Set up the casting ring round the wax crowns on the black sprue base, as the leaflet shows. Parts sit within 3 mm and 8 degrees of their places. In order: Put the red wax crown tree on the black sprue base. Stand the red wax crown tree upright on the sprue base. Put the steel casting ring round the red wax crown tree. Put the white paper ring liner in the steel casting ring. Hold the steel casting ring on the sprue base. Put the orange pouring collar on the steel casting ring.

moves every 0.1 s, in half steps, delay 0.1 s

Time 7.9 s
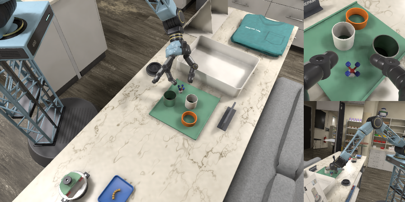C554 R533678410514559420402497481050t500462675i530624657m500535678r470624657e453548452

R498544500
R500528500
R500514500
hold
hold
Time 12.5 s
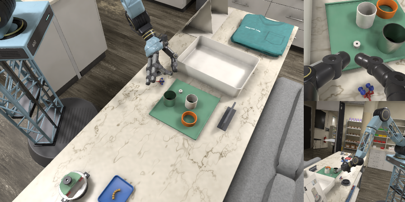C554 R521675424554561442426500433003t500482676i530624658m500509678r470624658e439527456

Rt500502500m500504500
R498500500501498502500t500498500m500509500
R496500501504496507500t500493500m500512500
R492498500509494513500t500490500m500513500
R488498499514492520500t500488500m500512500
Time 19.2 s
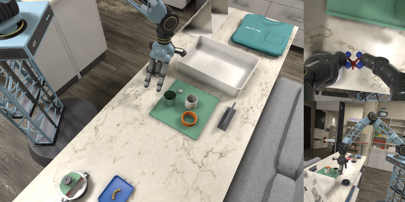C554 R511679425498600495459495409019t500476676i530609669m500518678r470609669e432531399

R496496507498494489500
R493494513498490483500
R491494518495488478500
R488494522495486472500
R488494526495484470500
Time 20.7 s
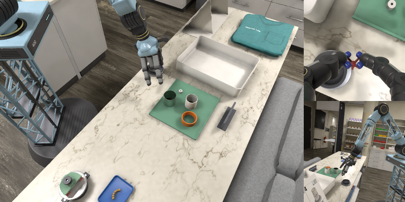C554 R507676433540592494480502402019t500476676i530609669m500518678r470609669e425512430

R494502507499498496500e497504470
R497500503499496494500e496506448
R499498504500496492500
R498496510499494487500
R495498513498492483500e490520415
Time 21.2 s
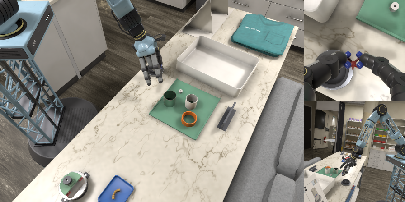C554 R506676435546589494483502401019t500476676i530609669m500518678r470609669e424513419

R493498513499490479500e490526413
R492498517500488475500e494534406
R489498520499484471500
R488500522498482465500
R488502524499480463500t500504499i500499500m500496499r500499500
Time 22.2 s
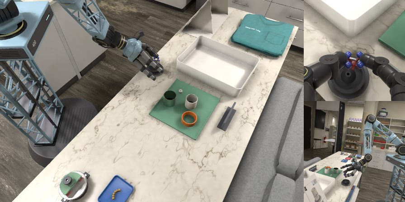C554 R501676446583555510512500401019t500477675i530606670m500519678r470606670e426539380

R494506509502492484500
R497504505500496490500
hold
hold
hold
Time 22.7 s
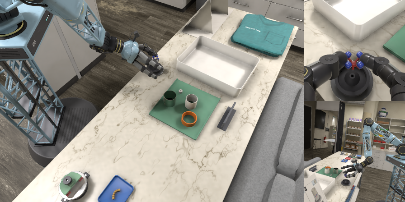C554 R500676448586549513516499401019t500477675i530606671m500519678r470606671e428546376

hold
hold
R498502500
R496506499
R494510499499500498500
R494512499
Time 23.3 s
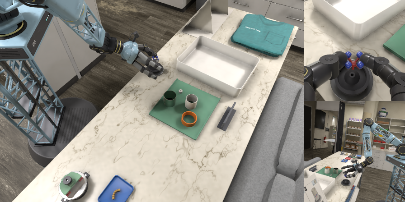C554 R500677447587548513516499401019t500477675i530606671m500519678r470606671e428547376

R496512501
R496510501
R496510501
R498510500
R500510500
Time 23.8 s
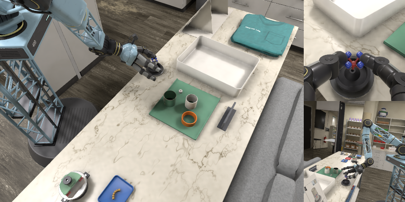C554 R499680447587548513516498401019t500477675i530606671m500519678r470606671e430551375

R500510500
R498512500
R498512500
R500512500
R500512500
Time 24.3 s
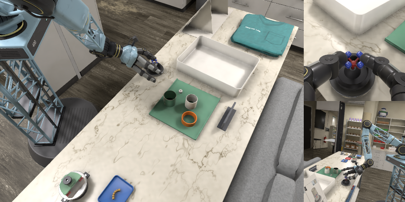C554 R499683447587548513516498401019t500477675i530606671m500519678r470606671e431554374

R500512500
R500510500
R500508500
hold
R500500500
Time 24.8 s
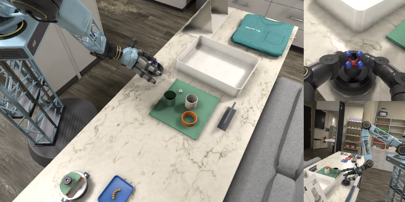C554 R499685447587548513516498401018t500477675i530606671m500519678r470606671e432556374

R500498500
hold
hold
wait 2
Rt500502499m500497499
Rt500501500m500499500
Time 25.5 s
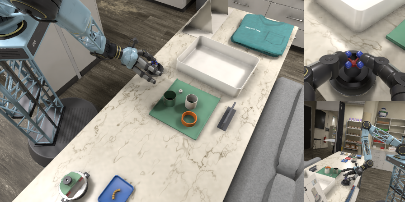C554 R499685447587548513516498401019t500477675i530606671m500519678r470606671e432556374

Rt500499500m500501500
hold
Rt500498500m500501500
Rm500501500
Rt500496500m500504500
hold
Ri500506496m500504500r500506496
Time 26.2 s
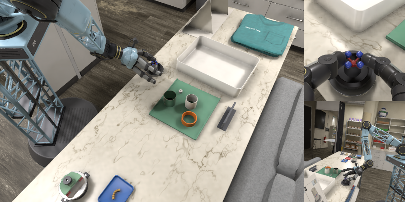C554 R499685447587548513516498401026t500473676i530606671m500523678r470606671e432556374

Rt500499500i500512492r500512492
Ri500514490r500514490
R500498500t500499500i500512491m500502500r500512491
R500488500t500495500i500508494m500505500r500508494
R500472498t500492500i500505496m500509500r500505496
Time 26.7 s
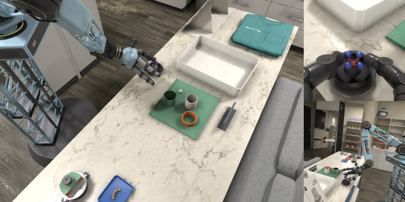C554 R499684447587548513516498401032t500471676i530622659m500526678r470622659e432555374

R503452486500502500500t500489500i500503498m500511500r500503498
R509440471500506502500t500488500m500512500
R519434447499514504500t500488500i500502498m500512500r500502498
R529436425501520506500t500488500i500501499m500512500r500501499
R533452407500524508500t500488500m500511500
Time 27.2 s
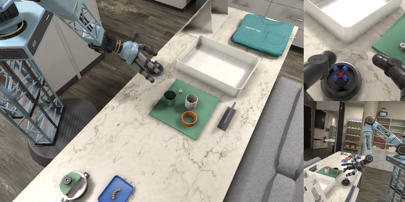C554 R502670437587550505507499400063t500456676i530625657m500543678r470625657e421537376

R535468399502526509500
R536488396502526509500
R536498394502526509500
R536512394500526510500
R535522399500524508500
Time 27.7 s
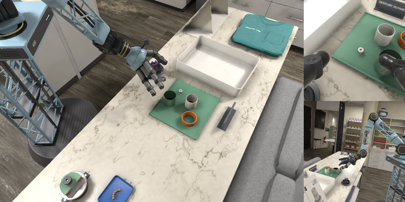C554 R512667410582556488485500401079t500448676i530625657m500550678r470625657e414529376

R529534414500520508500
R521538429501516506500
R514532452501512504500
R509522471501508502500
R503512486
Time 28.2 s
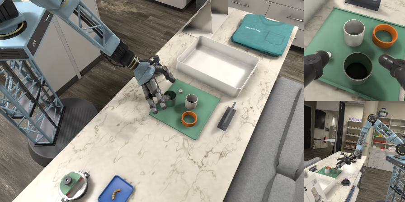C554 R517675394577560478472501404079t500447676i530625657m500550678r470625657e416534373

R501504496
R500500500
hold
Rt500502500m500498500
R500506500t500501500m500499500
R498512500t500504500i500497502m500494499r500497502
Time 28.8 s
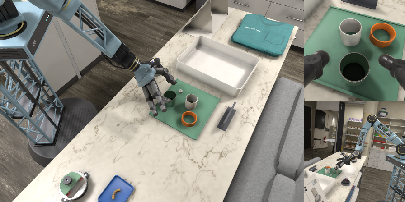C554 R517676393577560478472500404078t500448676i530625657m500549678r470625657e417535373

R496522499t500501500i500500499m500499500r500500499
R496530499t500501500i500501499m500499500r500501499
R498536501498502500500t500505500i500499501m500494500r500499501
R500536500t500501500i500501500m500499500r500501500
R500528502t500502500i500499501m500497500r500499501
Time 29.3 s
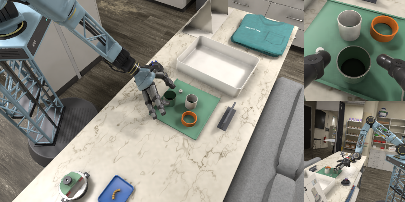C554 R517683393577560477471500404069t500452676i530623658m500544678r470623658e420541371

R500518500500500500500i500501499m500502500r500501499
hold
hold
hold
R498500500
hold
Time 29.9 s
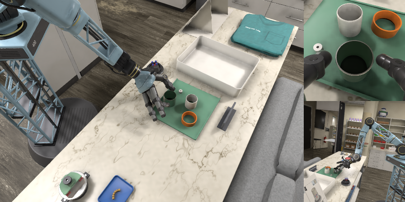C554 R517686393577560477471500404070t500452676i530624657m500546678r470624657e421544370

hold
Rt500503500m500497500
Rt500505500m500495500
Rt500505500
Rt500505500m500495500
Rt500505500m500495500
Rt500505500m500495500
Rt500505500m500495500
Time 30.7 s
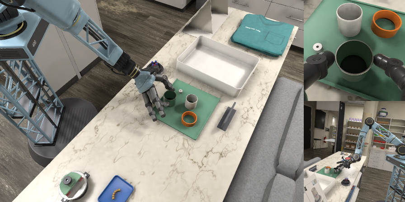C554 R517686393577560477471500404057t500458676i530624657m500539678r470624657e421544370

Rt500505500m500499500
Rt500502499i500499501m500496499r500499501
Rt500504499i500495505m500492498r500495505
Rt500506499i500493506m500488498r500493506
Ri500493506m500489498r500493506
R500496500t500507499i500492506m500489498r500492506
R500488500i500492506r500492506
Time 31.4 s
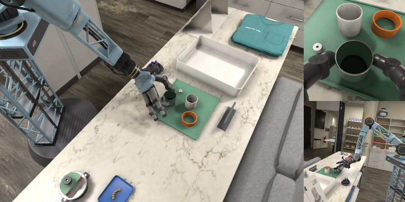C554 R517686393577560477471500404053t500460676i530618663m500536678r470618663e421543370

R500474500i500492506r500492506
R500462502i500492505r500492505
R500458500i500492505r500492505
R500466500
R500480500i500493504r500493504
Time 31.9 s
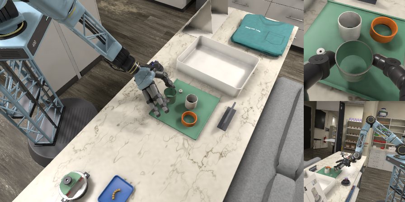C554 R517678393577560477471500404053t500460676i530606671m500536678r470606671e418536373

hold
hold
R500498500i500497501r500497501
hold
Ri500497501r500497501
R500498502i500496501r500496501
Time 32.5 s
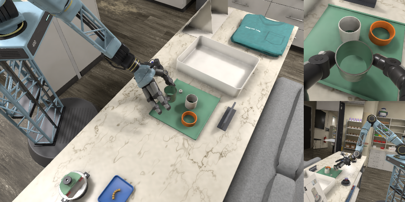C554 R517677393577560477471500404053t500460676i530598675m500536678r470598675e417535373

R498494508500498500500
R494488515
R489478530500496500500
R484468548500494500500
R480460565500490500500e486464523
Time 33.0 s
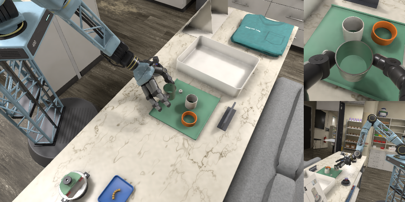C554 R515674398577560479473500404053t500460676i530594676m500536678r470594676e416531376

R474458580500488500500
R472460590500486500500
R470468598500484500500
R469482602500484500500
R468494599502484500500
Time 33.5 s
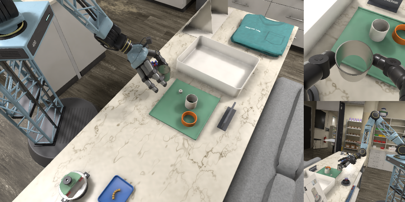C554 R508665420579560487485500401053t500460676i530594676m500536678r470594676e415523385

R468508597502482500500
R469518593500482500500
R472522580500486500500
R478520565500488500500
R483514543
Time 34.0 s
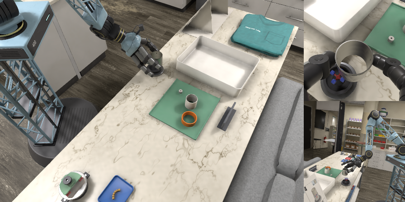C554 R501668443580560498498500400053t500460676i530594676m500536678r470594676e423527390

R490510524502494500500
R495504511
hold
hold
R500500502
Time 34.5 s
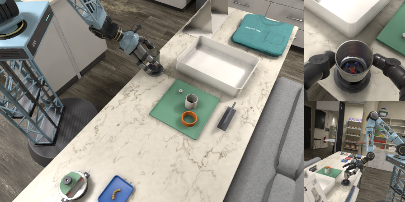C554 R499669447580560501502500400053t500460676i530594676m500536678r470594676e424528390

hold
R502508500
R502518500
R502530500e524538487
R502536500e527544484
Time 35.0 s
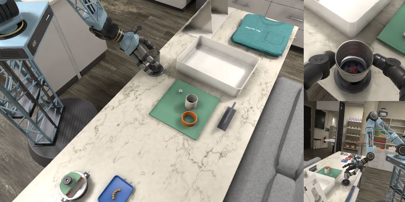C554 R499672448580561502502501400053t500460676i530594676m500536678r470594676e427532389

R500536500
R500532500
R498522501
R500516500
R500512500
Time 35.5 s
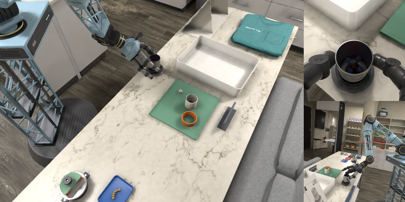C554 R499680448580560502502500400053t500460676i530594676m500536678r470594676e432540387

R500512500
R498510500
R498510500
R500508500
R500506500
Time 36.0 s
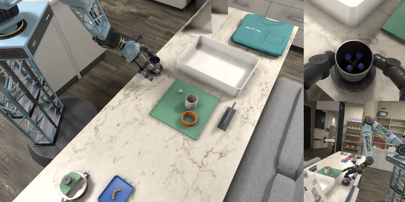C554 R499683448580560502502500400053t500460676i530594676m500536678r470594676e434543386

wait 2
Rt500504499m500495499
Rt500501500m500499500
Rt500499500m500501500
Rt500499500
Rt500499500m500501500
Rt500499500i500502499m500502500r500502499
Rt500495500m500505500
Rt500494500
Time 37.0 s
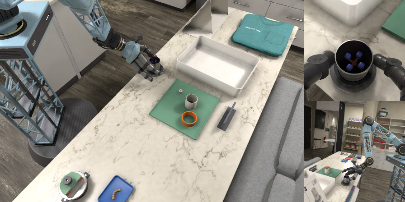C554 R499683448580560502502500400058t500458676i530595675m500539678r470595675e434543386

Rt500496500i500505498r500505498
Rt500499500i500514493r500514493
R500498500t500499500i500516491m500502500r500516491
R500488500t500496500i500519488m500505500r500519488
R502472499i500516489m500505500r500516489
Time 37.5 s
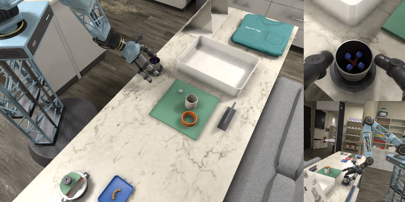C554 R499683448580560502502500400067t500454676i530612667m500544678r470612667e433543387

R507454489500504498500t500496500
R517444473498508500500i500506495r500506495
R537448449498518500500i500503497
R554456429498526500500r500502498
R566470415500530500500i500504497
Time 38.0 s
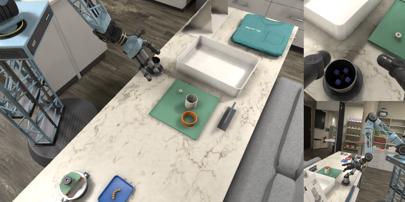C554 R506671438580560492490500400074t500450676i530622660m500547678r470622660e426530389

R567476409500530500500r500504496
R567484409499530498500i500503497
R567492409498530500500i500501499
R569504410498530500500r500504496e518520502
R569512412498530500500e525532498
